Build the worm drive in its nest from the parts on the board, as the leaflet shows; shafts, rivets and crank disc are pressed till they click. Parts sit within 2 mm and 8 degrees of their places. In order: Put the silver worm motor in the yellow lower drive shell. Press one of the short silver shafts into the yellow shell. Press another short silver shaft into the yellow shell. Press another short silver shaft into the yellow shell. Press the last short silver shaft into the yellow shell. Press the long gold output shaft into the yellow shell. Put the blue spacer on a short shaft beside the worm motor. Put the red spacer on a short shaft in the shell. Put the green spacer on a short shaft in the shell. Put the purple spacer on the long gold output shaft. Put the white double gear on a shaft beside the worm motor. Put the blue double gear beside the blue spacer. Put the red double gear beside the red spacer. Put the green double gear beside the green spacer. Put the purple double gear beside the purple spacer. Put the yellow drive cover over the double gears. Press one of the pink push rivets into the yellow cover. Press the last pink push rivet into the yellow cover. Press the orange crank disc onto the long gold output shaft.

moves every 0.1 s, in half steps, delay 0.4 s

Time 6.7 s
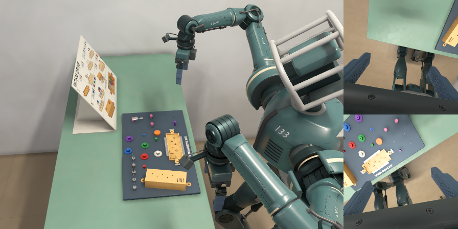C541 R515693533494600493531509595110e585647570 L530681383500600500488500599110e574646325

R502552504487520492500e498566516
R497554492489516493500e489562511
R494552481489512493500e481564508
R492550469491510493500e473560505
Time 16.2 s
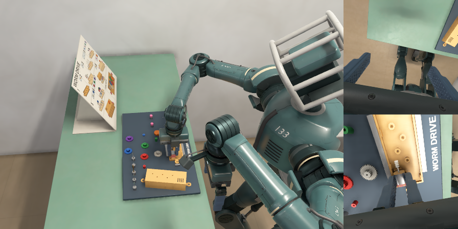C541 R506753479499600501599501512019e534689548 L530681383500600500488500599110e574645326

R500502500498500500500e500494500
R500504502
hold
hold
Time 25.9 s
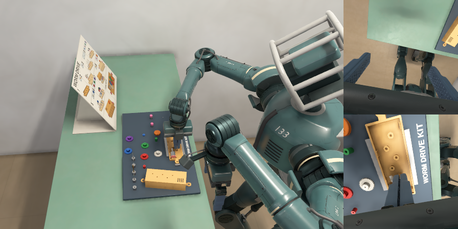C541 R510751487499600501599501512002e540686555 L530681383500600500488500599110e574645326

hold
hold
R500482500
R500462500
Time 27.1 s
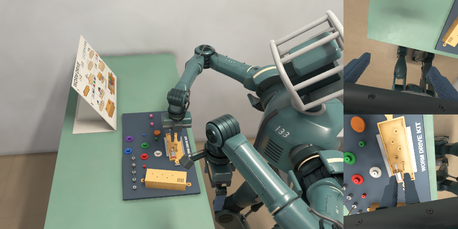C541 R506737483499600501599501512014e536682551 L530681383500600500488500599110e574645326

R424500427e456494408
R424500427498500502508e463490407
R426502429e469496404
R430502431
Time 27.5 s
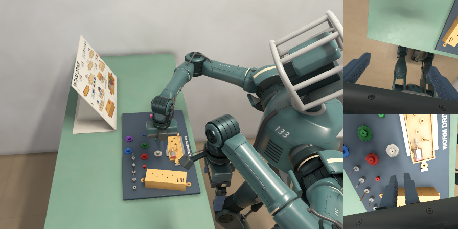C541 R493737470500600501599500512014e528682539 L530681383500600500488501599110e574645326

R442508445500502502500
R458516461
R476526479
R491530493
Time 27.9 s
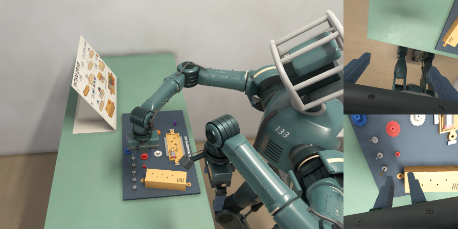C541 R476736454500600501599500512027e520681519 L530681383500600500488501599110e574645326

R496522500
hold
hold
hold
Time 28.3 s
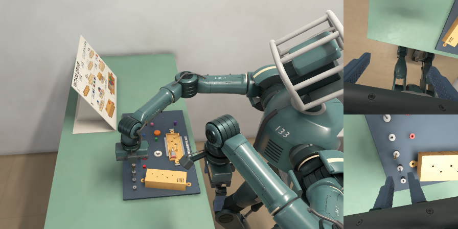C541 R469740447500600501599500511027e518682504 L530681383500600500488500599110e574645325

R500510500500500500491
R502520500500500500487
R502528500
R500530500
R500530500
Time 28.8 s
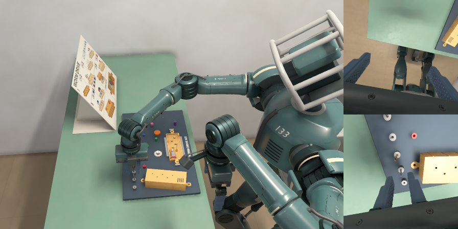C541 R468742447499600501599501511025e518684504 L530681383500600500488500599110e574645325

R500526498
hold
R500504500
R500500502500500500486
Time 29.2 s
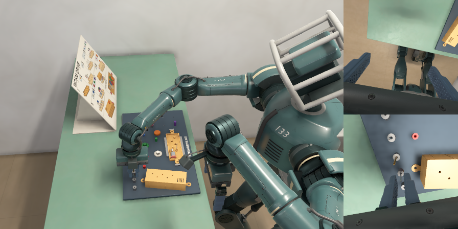C541 R469748447499600501599501511014e518687504 L530681383500600500488500599110e574645325

hold
hold
hold
hold
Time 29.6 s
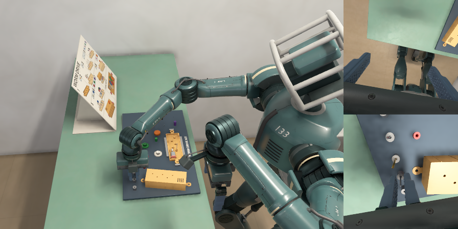C541 R469751447499600501599501511014e518688503 L530681383500600500488500599110e574645325

hold
R500482500
R500462500
R500444500
R502436502
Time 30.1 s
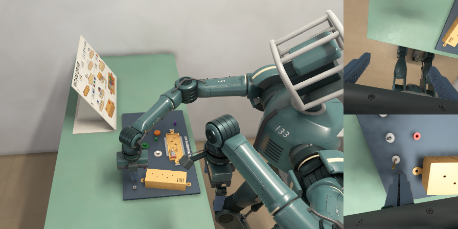C541 R469751447499600501599501512002e518688503 L530681383500600500488500599110e574645325

R514448516
R528470534
R544486554500500500500
R556496569
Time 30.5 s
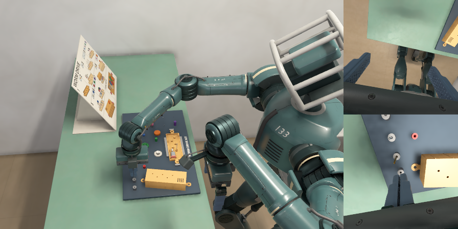C541 R469744447499600501599501511001e518685504 L530681383500600500488500599110e574645325

R565500578
R569502581
R569502581
R569502581
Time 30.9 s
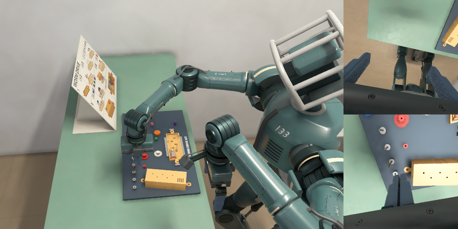C541 R475736454499600501599501511001e519681515 L530681383500600500488500599110e574645325

R567502580
R566504576
R555508565
R543516549502498498500
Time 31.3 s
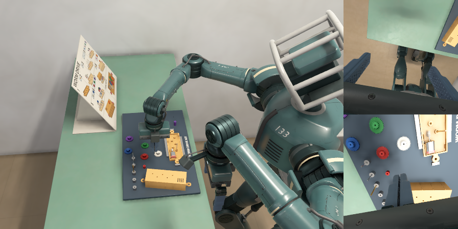C541 R489736471498600501599502511001e526681537 L530681383500600500488500599110e574645325

R525532529
R509546511
R500546502
R500536502
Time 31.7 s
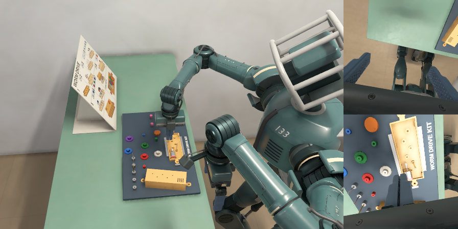C541 R504737489498600500599501512001e541682556 L530681383500600500488500599110e574645325

R500520500
hold
hold
hold
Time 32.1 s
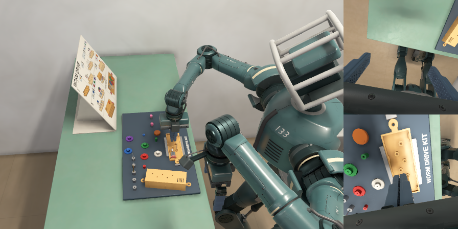C541 R506745491499600501599501512001e542685557 L530681383500600500488500599110e574645325

R500506500
R500512500
R500514500
R500512500
R500508500
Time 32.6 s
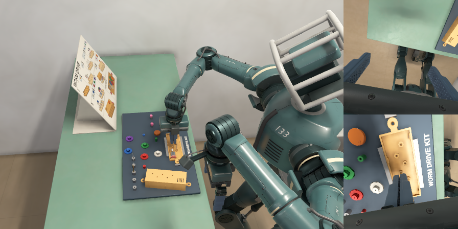C541 R506748491499600501599501512001e542686557 L530681383500600500488500599110e574645325

hold
hold
R500506500
R500510500
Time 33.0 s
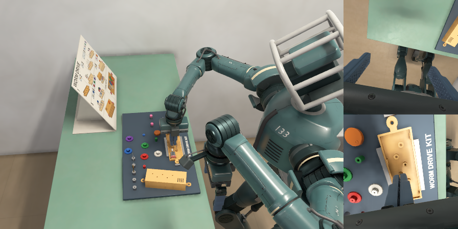C541 R506750491499600501599501512001e542687556 L530681383500600500488500599110e574645325

R500514500
R500518500498502500500
hold
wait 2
R500512500
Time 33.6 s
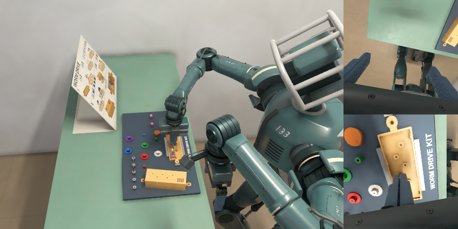C541 R506751491499600501599501512001e542687556 L531681383500600500488500599110e574645325

R500506500
R500500500
R500494500
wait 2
R500498500
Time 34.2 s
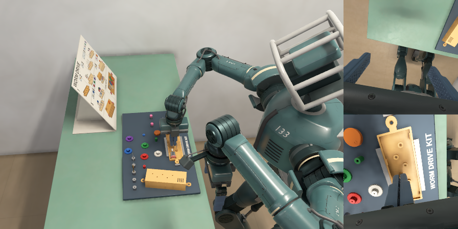C541 R506751491499600501599501512001e542687557 L530681383500600500488500599110e574645325

hold
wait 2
R500504500
R500506500500500500512
hold
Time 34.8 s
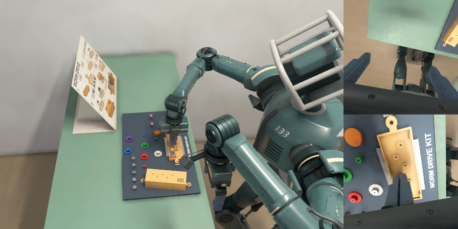C541 R506750491499600501599501512001e542687557 L530681383500600500488500599110e574645325

R500502500
hold
hold
hold
R500482500e500486502
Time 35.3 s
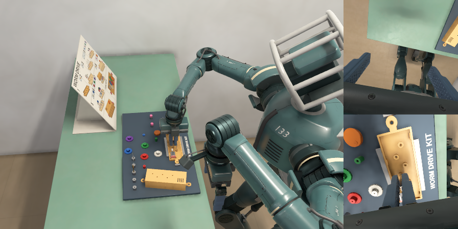C541 R506750491499600501599501512011e542687557 L530681383500600500488500599110e574645325

R500462500
R498446500
R495440495500498500503
R478454483
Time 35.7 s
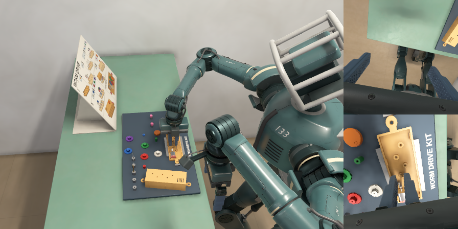C541 R506750491499600501599501512013e542687557 L530681383500600500488500599110e574645325

R457476471502500500505
R435492456
R420498448500500500504
R414500444
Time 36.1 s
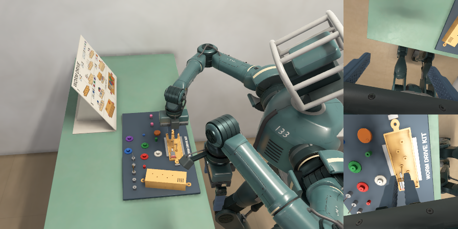C541 R504738490499600500599501512016e540682556 L531681383500600500488500599110e574645325

R413500439500500500504
R413500439
R416500444
R433506456
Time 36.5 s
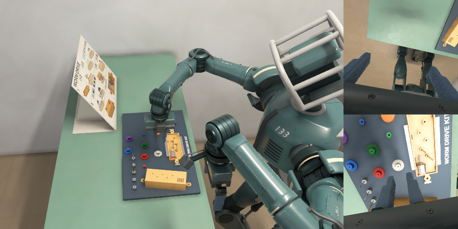C541 R490737481499600501599501512022e532682546 L530681383500600500488501599110e574645325

R449514468
R472526483
R489530493
R498522500
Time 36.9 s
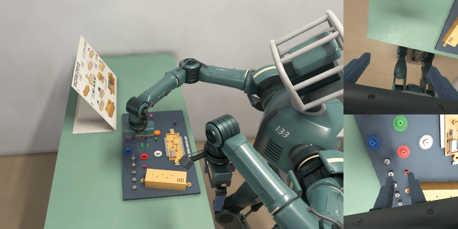C541 R472737468500600502599500512026e522682526 L530681383500600500488501599110e574645326

hold
hold
hold
R500510500500500500492
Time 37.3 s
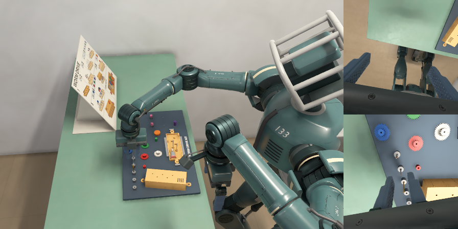C541 R467742465499600502599500512026e520684518 L530681383500600500488500599110e574645325

R500520500500500500488
R500530500
R500532500
R500532500
R498524500
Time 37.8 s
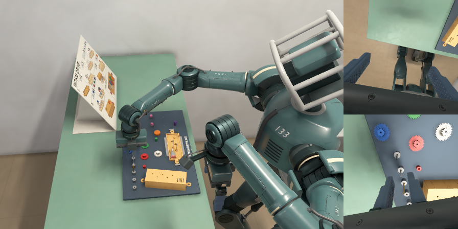C541 R467744465499600502599501512019e520686518 L530681383500600500488500599110e574645325

R500514500
hold
hold
R500500500500502500486
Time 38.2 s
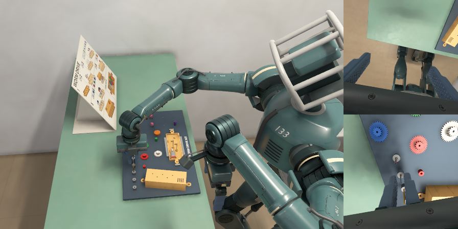C541 R467749465499600502599501512014e520688518 L530681383500600500488500599110e574645325

hold
hold
hold
hold
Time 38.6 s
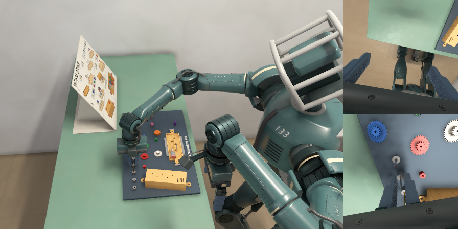C541 R467751465499600502599501512014e520689517 L530681383500600500488500599110e574645325

hold
R500482500
R500462500
R504440504
R515428512e503458525
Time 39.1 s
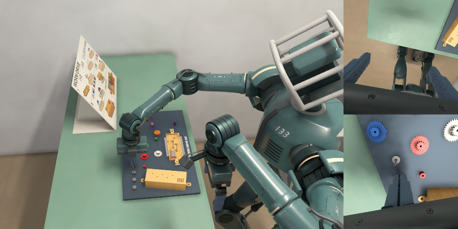C541 R467751465499600502599501511002e520689517 L530681383500600500488500599110e574645325

R537438527500498500500
R559460545
R574482557
R580496560
